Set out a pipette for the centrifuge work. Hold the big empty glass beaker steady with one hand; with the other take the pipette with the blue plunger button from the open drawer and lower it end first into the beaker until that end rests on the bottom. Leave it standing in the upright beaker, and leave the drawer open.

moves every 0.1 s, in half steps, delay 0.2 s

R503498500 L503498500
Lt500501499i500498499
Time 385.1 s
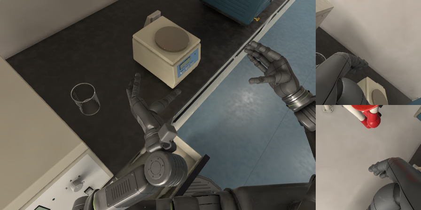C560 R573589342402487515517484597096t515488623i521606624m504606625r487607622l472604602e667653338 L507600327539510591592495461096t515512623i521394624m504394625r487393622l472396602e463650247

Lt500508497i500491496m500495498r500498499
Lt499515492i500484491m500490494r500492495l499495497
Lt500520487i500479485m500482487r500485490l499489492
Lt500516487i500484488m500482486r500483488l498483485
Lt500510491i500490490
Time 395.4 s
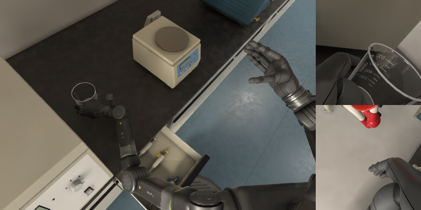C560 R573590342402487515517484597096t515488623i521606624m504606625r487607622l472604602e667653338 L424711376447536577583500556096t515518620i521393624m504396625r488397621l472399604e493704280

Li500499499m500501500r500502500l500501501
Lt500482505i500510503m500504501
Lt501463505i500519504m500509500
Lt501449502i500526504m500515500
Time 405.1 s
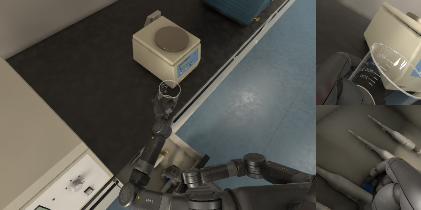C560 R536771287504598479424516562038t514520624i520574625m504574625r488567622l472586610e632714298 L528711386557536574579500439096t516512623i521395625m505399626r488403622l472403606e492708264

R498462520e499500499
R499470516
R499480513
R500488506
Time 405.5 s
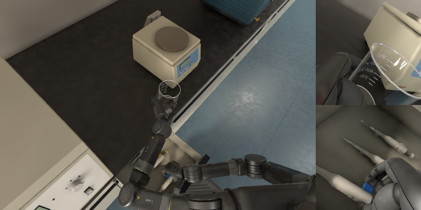C560 R536764292504598479424516562038t514520624i520574625m503573625r488567622l472587610e632714297 L528711386557536574579500439096t516512623i521395624m505399626r488403622l472403606e492708264

hold
hold
hold
R507490507501496501500
R513478512506494503500
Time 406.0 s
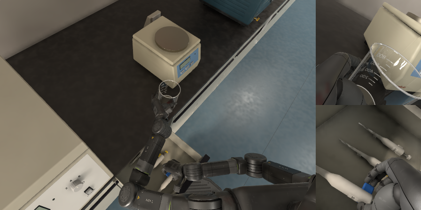C560 R536762293504598479424517562038t514520624i520574625m503573625r488567622l472587610e632714298 L528711386557536574579500439096t516512623i521395625m505399626r488403622l472403606e492708264

R525458523512488505500
R533438532516484506500
R541420545520478507500
R542412549523476507500
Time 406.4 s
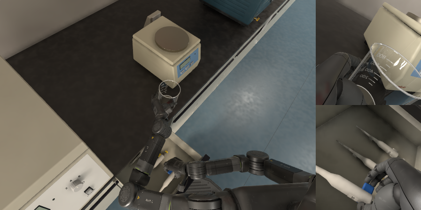C560 R539757296502599484420511558038t514520624i520574625m503573625r488567622l472587610e635713301 L528711386557536574579500439096t516512623i521395625m505399626r488403622l472403606e492708264

R539406552526476507500e541456562
R537404552524478506500e536450562
R531404552526478504500e531446558
R528402555526478504500e530442554
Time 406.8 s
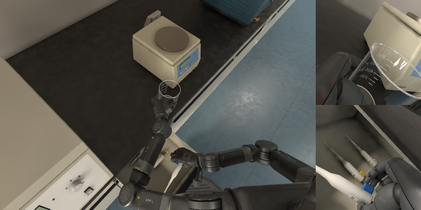C560 R546739306498600501411498546038t514520624i520574625m503573625r488567622l472587610e644707312 L528711386557536574579500439096t516512623i521395625m505399626r488403622l472403606e492708264

R524402557526480504500
R521402557524480503500
R516404557524482503500
R514402559526482504500
